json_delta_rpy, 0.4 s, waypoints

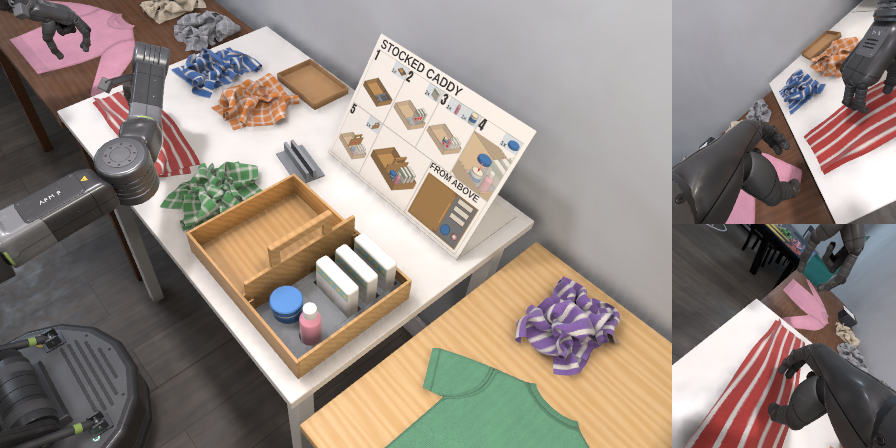R 551 131 905, 0 0 -100, 0 100 0, 45, tips 15 17 124, 24 77 125, 6 77 125, -10 41 66, -21 39 60. L 489 335 1003, 1 1 -100, -100 0 -1, 45, tips 15 -17 124, 23 -77 125, 6 -77 125, -10 -40 66, -22 -39 59. Base. Camera 200 -1038 1805, 41 51 -76, 78 -63 1

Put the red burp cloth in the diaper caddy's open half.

{"right": {"position": {"x": -3.0, "y": 1.2, "z": -39.6}, "thumb": {"thumb_x": 0.1, "thumb_y": -0.2, "thumb_z": 0.0}, "index": {"index_x": 0.0, "index_y": 0.1, "index_z": 0.0}, "middle": {"middle_x": 0.0, "middle_y": 0.2, "middle_z": 0.0}, "ring": {"ring_x": 0.0, "ring_y": 0.0, "ring_z": -0.1}, "little": {"little_x": 0.3, "little_y": 0.0, "little_z": 0.2}}, "left": {"position": {"x": 0.0, "y": 0.0, "z": -0.1}, "thumb": {"thumb_x": 0.1, "thumb_y": 0.2, "thumb_z": 0.0}, "index": {"index_x": 0.0, "index_y": -0.1, "index_z": 0.0}, "middle": {"middle_x": 0.0, "middle_y": -0.1, "middle_z": 0.0}, "ring": {"ring_x": 0.0, "ring_y": -0.8, "ring_z": -0.3}, "little": {"little_x": 0.3, "little_y": 0.0, "little_z": -0.1}}}
